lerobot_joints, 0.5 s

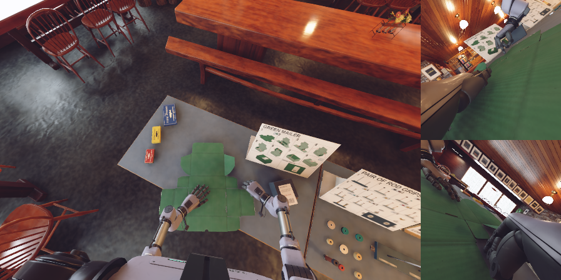R joints -14 16 72 100 -52 -111, 301 -197 812, 28 39 -88, 54 70 48, 0, tips 21 44 80, 20 45 123, 5 43 74, -11 40 66, -27 38 59. L joints -29 -2 76 97 -31 -122, 181 79 763, 28 -23 -93, -75 56 -36, 29, tips 55 -104 74, 30 -143 97, 5 -153 101, -20 -144 97, -44 -123 85. Torso joints 679. Base. Head 8 68. Camera 216 8 1766, 36 5 -93, 14 -99 0
{"right_j1.pos": -14.1, "right_j2.pos": 15.5, "right_j3.pos": 71.9, "right_j4.pos": 99.9, "right_j5.pos": -51.7, "right_j6.pos": -110.9, "right_grip.pos": 0, "right_thumb_x.pos": 20.9, "right_thumb_y.pos": 44.1, "right_thumb_z.pos": 80.5, "right_index_x.pos": 20.2, "right_index_y.pos": 44.6, "right_index_z.pos": 123.3, "right_middle_x.pos": 5.0, "right_middle_y.pos": 43.4, "right_middle_z.pos": 74.2, "right_ring_x.pos": -11.3, "right_ring_y.pos": 39.9, "right_ring_z.pos": 66.0, "right_little_x.pos": -27.1, "right_little_y.pos": 37.9, "right_little_z.pos": 59.3, "left_j1.pos": -29.3, "left_j2.pos": -2.4, "left_j3.pos": 75.7, "left_j4.pos": 96.5, "left_j5.pos": -31.2, "left_j6.pos": -121.5, "left_grip.pos": 31, "left_thumb_x.pos": 55.3, "left_thumb_y.pos": -103.7, "left_thumb_z.pos": 74.3, "left_index_x.pos": 30.3, "left_index_y.pos": -142.7, "left_index_z.pos": 96.7, "left_middle_x.pos": 5.0, "left_middle_y.pos": -153.4, "left_middle_z.pos": 101.4, "left_ring_x.pos": -20.1, "left_ring_y.pos": -144.4, "left_ring_z.pos": 97.3, "left_little_x.pos": -44.4, "left_little_y.pos": -122.5, "left_little_z.pos": 85.1, "t1.pos": 678.5, "forward.pos": 0.0, "left.pos": 0.0, "turn_left.pos": 0.0, "pan.pos": 8.0, "tilt.pos": 68.4}

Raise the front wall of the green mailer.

{"right_j1.pos": -19.2, "right_j2.pos": 16.7, "right_j3.pos": 74.9, "right_j4.pos": 102.9, "right_j5.pos": -51.1, "right_j6.pos": -113.5, "right_grip.pos": 0, "right_thumb_x.pos": 21.3, "right_thumb_y.pos": 44.1, "right_thumb_z.pos": 80.2, "right_index_x.pos": 20.2, "right_index_y.pos": 45.0, "right_index_z.pos": 124.5, "right_middle_x.pos": 5.0, "right_middle_y.pos": 43.2, "right_middle_z.pos": 75.0, "right_ring_x.pos": -11.2, "right_ring_y.pos": 39.6, "right_ring_z.pos": 66.1, "right_little_x.pos": -26.8, "right_little_y.pos": 38.0, "right_little_z.pos": 59.2, "left_j1.pos": -26.9, "left_j2.pos": -0.6, "left_j3.pos": 75.1, "left_j4.pos": 90.2, "left_j5.pos": -36.5, "left_j6.pos": -117.3, "left_grip.pos": 31, "left_thumb_x.pos": 54.9, "left_thumb_y.pos": -103.9, "left_thumb_z.pos": 74.3, "left_index_x.pos": 30.5, "left_index_y.pos": -143.2, "left_index_z.pos": 97.1, "left_middle_x.pos": 5.0, "left_middle_y.pos": -153.8, "left_middle_z.pos": 101.0, "left_ring_x.pos": -20.3, "left_ring_y.pos": -144.0, "left_ring_z.pos": 97.3, "left_little_x.pos": -44.3, "left_little_y.pos": -121.6, "left_little_z.pos": 85.5, "t1.pos": 678.5, "forward.pos": 0.1, "left.pos": 0.1, "turn_left.pos": 0.0, "pan.pos": 7.9, "tilt.pos": 68.4}
